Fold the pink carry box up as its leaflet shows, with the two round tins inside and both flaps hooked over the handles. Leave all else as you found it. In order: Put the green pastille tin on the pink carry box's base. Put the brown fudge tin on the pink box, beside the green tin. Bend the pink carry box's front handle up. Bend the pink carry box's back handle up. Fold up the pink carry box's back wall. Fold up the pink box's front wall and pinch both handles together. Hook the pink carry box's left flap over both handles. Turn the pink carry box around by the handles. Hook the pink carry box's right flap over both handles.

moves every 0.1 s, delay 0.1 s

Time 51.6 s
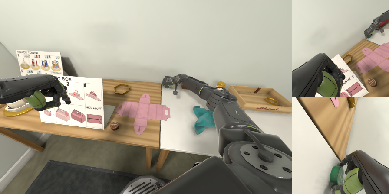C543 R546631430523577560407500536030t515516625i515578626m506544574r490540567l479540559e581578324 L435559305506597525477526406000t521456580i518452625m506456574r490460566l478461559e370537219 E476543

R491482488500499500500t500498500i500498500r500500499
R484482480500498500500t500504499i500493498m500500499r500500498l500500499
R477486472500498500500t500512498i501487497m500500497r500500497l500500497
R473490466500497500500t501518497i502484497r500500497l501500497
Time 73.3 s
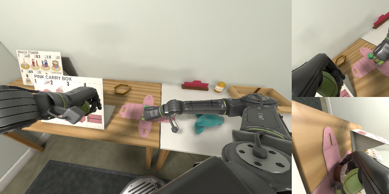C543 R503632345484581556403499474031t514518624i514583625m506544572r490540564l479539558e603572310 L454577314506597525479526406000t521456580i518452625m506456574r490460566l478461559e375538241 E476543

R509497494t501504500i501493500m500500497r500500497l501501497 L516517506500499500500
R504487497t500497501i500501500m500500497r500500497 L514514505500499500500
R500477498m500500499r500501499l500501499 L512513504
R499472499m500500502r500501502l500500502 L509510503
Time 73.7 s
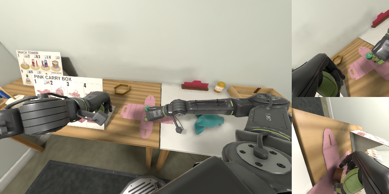C543 R506629343484582555404499473026t515521624i515578626m506544568r490540561l479540555e606569307 L461584317506597525480526406000t521456580i518452625m506456574r490460566l478461560e380540252 E476543

R500474499t500493500i500502500m500500506r500500504 L506508502
R500484499t500491500i500504500r500499503
R499494499r499500502l500500502 L501502499
Ri500503500r499500502
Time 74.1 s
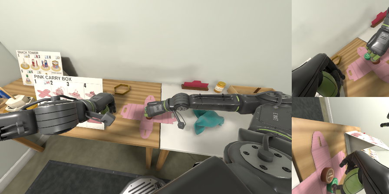C543 R506620343484582555404500473035t514513625i515581625m506544574r491540564l479540557e608566306 L464586318506597525480526406000t521456580i518452625m506456574r490460566l478461559e382542256 E476543

Rl500500502
hold
Rl500499501
L499500498
L498500498
hold
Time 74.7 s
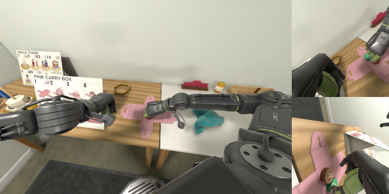C543 R506620343484582555404500473038t515511625i515583625m506544574r490540566l478539559e608566306 L464586318506597525480526406000t521456580i518452625m506456574r490460566l478461559e383542256 E476543

hold
L500501499
hold
B500502497
B502508487
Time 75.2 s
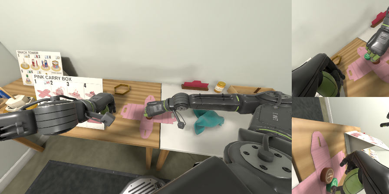C543 R506620343484582555404500473038t515510625i515583625m506544574r490540566l478539560e608566306 L464586318506597525480526406000t521456580i518452625m506456574r490460566l478461559e382542256 E476543

B504517473
L497501498500499500500 B507526459
R497500498 B509534447
B511540438
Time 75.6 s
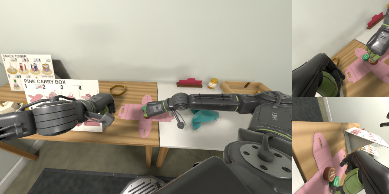C543 R505620342484582555404500473038t515510625i515583625m506544574r490540566l478539560e606566309 L463586318505597525481526405000t521456580i518452625m506456574r490460566l478461559e382542253 E476543

B513545431
L500501500 B514547427
B514547425
B513545427
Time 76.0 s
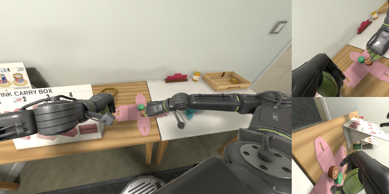C543 R506620343484582555404500473038t515510625i515583625m506544574r490540566l478539560e608566307 L463586318505597525481526405000t521456580i518452625m506456574r490460566l478461559e383542256 E476543

B512542432
B511538439
B509532449
B507525462
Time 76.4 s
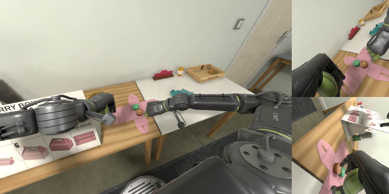C543 R506620343485582555404500473038t515510625i515583625m506544574r490540566l478539560e608566309 L464586318505597525481526405000t521456580i518452625m506456574r490460566l478461559e384542255 E476543

B504516475
B501507489
hold
hold
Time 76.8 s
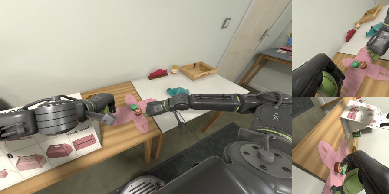C543 R507620342485582555404500473038t515510625i515583625m506544574r490540566l478539560e608565306 L464586318505597525481526405000t521456580i518452625m506456574r490460566l478461559e383542256 E476543

hold
hold
hold
hold
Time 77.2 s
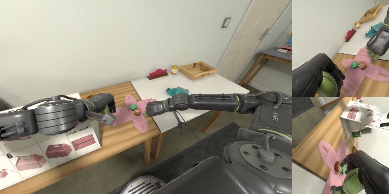C543 R506620343484582555404500473038t515510625i515583625m506544574r490540566l478539560e608566306 L463586318505597525481526405000t521456580i518452625m506456574r490460566l478461559e383542256 E476543

hold
hold
Rt500499500i500501500
Rt500495501i500506501
Rt500487500i500514500
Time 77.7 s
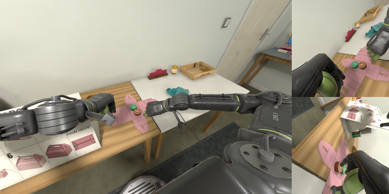C543 R506620343484582555404500473039t515510625i515584625m506544574r490540566l478539560e608566306 L464586318505597525481526405000t521456580i518452625m506456574r490460566l478461559e383542256 E476543

Rt501482499i501516499
Rt501485499i501515498
Rt500488498i500510498
Ri500505499
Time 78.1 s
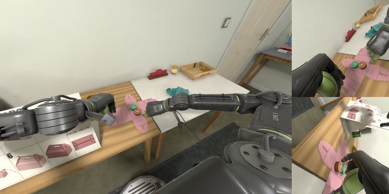C543 R506620343484582555404500473069t515490624i515604624m506544574r490540566l478539560e608566306 L464586318505597525481526405000t521456580i518452625m506456574r490460566l478461559e383542256 E476543

hold
Rt500499500
R499501502498500499500t500511502i500490502 L501503501
R499502510494499499500i500489502 L506507506
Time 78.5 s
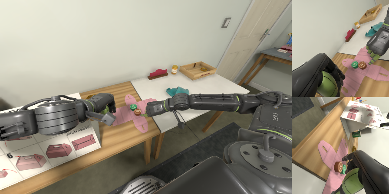C543 R506620343485583554404500473070t515489623i515603624m506544574r490540566l478539560e607566307 L464587319505597525481526405000t521456580i518452625m506456574r490460566l478461559e383542257 E476543

R499503519489498498500t501514501i500488501 L512512512500499500500
R499504525485497497500i500489494 L516516516500498500500
R498504527484496497500t500505499i500490490 L518517518501498500500
R498503528483496498500t500502497i501488482 L518517518501498500500
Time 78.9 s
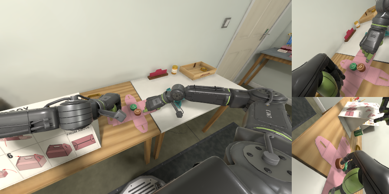C543 R506622351486591539405498470048t516503625i515587623m506544574r490540566l478539560e603566311 L469592324505597526482526405000t521456580i518452625m506456574r490460566l478461559e387545263 E476543

R498503527482496498500t500506493i501490487 L518517518
R498503527482496497500t500511485i501490492 L518517518501498500500e521508520
R499504527484496497500t500510484i501490498 L519518518e521510519
R501504527485496497500t500510488i500495500 L519519519501498499500e522513518
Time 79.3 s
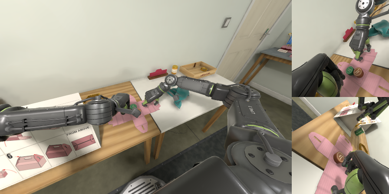C543 R505623362488598513407493465032t516512615i516574608m506544574r490540566l478539560e592569320 L477599332504596527484527405000t521456580i518452625m506456574r490460566l478461559e396549272 E476543

R506506525488497496500t501509494i501495500 L521523521501498499500
R513509522493498495500t501510498i500497500 L523528523501498500500
R521510520498498495500t500502500i500498500 L525531524501498500500e532518518
R525511519501498495500t500501499i501496498m500500499r500500499l501500499 L526533525501498500500
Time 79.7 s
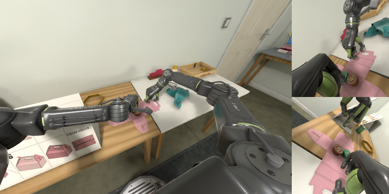C543 R509626372493600497408492462018t517523606i517568608m506544574r490540566l478539560e579572326 L487610342504596527487528405000t521456580i518452625m506456574r490460566l478461559e407557280 E476543

R525512516502499495500t500502500i500499500m500499500r501500500l501500500e492497505 L524534524501498500500
R521512514502499496500m500500501 L520533520501498500500e528530507
R513513509502499497500t501503500m500500501r500500501 L512530514e520536501
R506513504t501502499i501497499m500500499r500500499 L505524507501499499500e510534496
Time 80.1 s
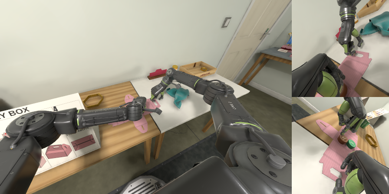C543 R519632379499600499409499459015t517526606i517567608m506543575r491540566l479539559e574572328 L497624353503596528489528405000t521456580i518452625m506456574r490460566l478461559e422572285 E476543

R503509501t501502500i500500501m500500499r499500500 L501516502e505523496
Ri500501500 L500508499e502510498
Ri499502501m500500501 Le502503500
R499500498
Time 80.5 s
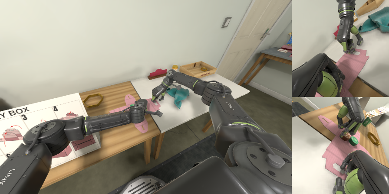C543 R520634380499600500409499459013t518528606i517567608m506543574r490540566l479539559e574573328 L498628354503596529490529405000t521456580i518452625m506456574r490460566l478461559e424578284 E476543

L499500499
hold
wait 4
R499502499 L500504498
R498506499 L501509498500499500500e504510498
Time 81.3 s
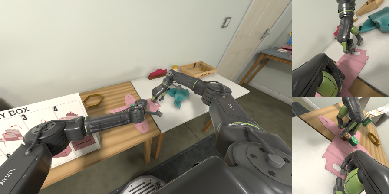C543 R520634380499600500409499459013t518528606i517567608m506543575r490540566l479539559e574573328 L498629354503596529490529405000t521456580i518452625m506456574r490460566l478461559e423578283 E476543

R498508499 L502511498e505515496
R499509499 L501510498e504514496
R499507499 L500508499e503511497
R499505498 L499506499e502509497
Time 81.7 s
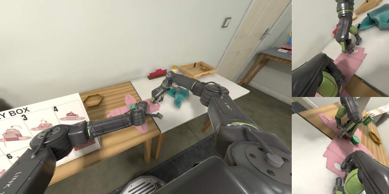C543 R520637380499600500409499459013t518528606i517567608m506543575r490540566l479539559e573574329 L499632353503596529491529405000t521456580i518452625m506456574r490460566l478461559e425583282 E476543

R500505499500499499500 L499503499e502505499
hold
Li499500500
hold
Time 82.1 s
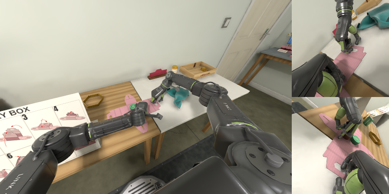C543 R519637381499600500409499459012t518528606i517566607m506543575r490540566l479539559e571574329 L499633354503596529491529405000t521456580i517452625m506456574r490460566l478461559e425586282 E476543

Rt500505500i501496501
R501504498 L499503499e502504499
R501503498i500496501 L499505499e502507498
Ri500496501 Le501505498
R501503499i500496501
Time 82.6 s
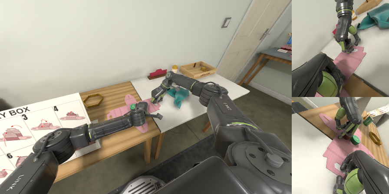C543 R519637380499600500409499458006t518533606i518562607m506543575r490540566l479539559e572574329 L499633354504595530491530405000t521456580i517452624m506456574r490460566l478461559e425588281 E476543

Rt500501500i501496500
Rt500502500i501495500
Rt500503500
Rt500499500i500498501
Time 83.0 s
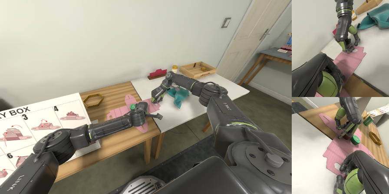C543 R519637381499600500409499458003t518534607i519558608m506543575r490540566l479539559e572574329 L499633354504595530491530405000t521456580i517452625m506456574r490460566l478461559e425588281 E476543

R501503499501500499500t500501499i500499499m500500499
R500501499501500497500t500504498i500497498m500500497r500501498l500501498
R500498499502500495500t501506497i501495497r500500497l501500497
R498493498504500492500m500500497
R497490498506501488500t501506497i501494497m500500497r500500497l501500497
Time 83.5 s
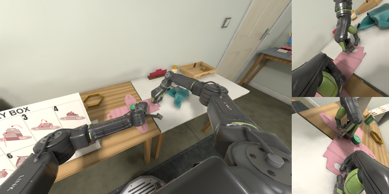C543 R519637380503600501409503458003t518534606i518558607m506543572r490540564l479539558e572573329 L499633354504595530491530405000t521456580i517453624m506456574r490460566l478461559e425588281 E476543

R496488497507500485500m500500497r500500497 Li500499500
R495487497508500484500m500500497l500500498
R494487497508500483500m500500497r500500497l500500498 Li499498501
R493487496508500483500 Li499498501
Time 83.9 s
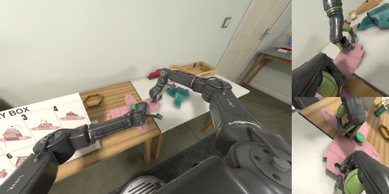C543 R519632380523597511412526460003t518534606i518558608m507543569r490540561l479539555e573568330 L499633354504595530491530405000t521456580i517453624m506456574r490460566l478461559e425588280 E476543

R492487496508500483500m500500497r500501497l500501498 Li499497501
R492488496507500483500
R491488495507500483500m500500497r500501498l500501498
R490488495508500483500
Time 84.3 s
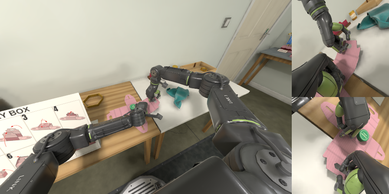C543 R517626379550584522424555466003t518534606i518558608m507543565r490540558l478540553e565561333 L499633354504595530491530405000t521456580i517452625m506456574r490460566l478461559e425588281 E476543

R489489495508500483500e475485506
R489490494507500483500m500501499r500501499l500501499
R488491494507500483500
R487492494508500483500
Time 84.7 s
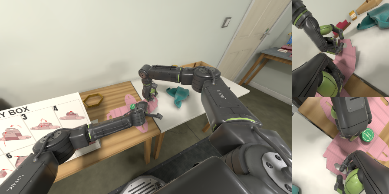C543 R514620378569565531440576473003t518534606i518558608m507544563r490541557l478541551e554556335 L499632354504595530491530405000t521456580i517452625m506456574r490460566l478461559e425588281 E476543

R487493494508500483500m500501500r500502499
R486493493507500483500
R488494493506500485500
R490496495506500489500
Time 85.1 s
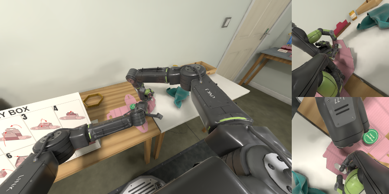C543 R509616376581545536459589481003t518534606i518559608m507545563r490543556l478542551e544555335 L499632354504595530491530405000t521456580i517452625m506456574r490460566l478461559e425588281 E476543

R494498497503500494500
hold
hold
R500500499
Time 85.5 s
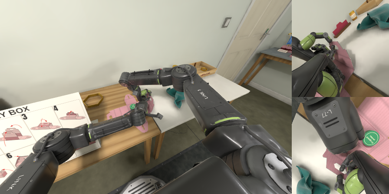C543 R507615375586534538469594486003t518534606i518559608m507545563r490543556l478542551e537555335 L499632354504595530491530405000t521456580i517452625m506456574r490460566l478461559e425588281 E476543

R501500499t500504499i501494497
R503502500499500504500t500501499i500498499
R506503502496500509500t500499500i500501500
R510505504494500513500t500496500i500503500
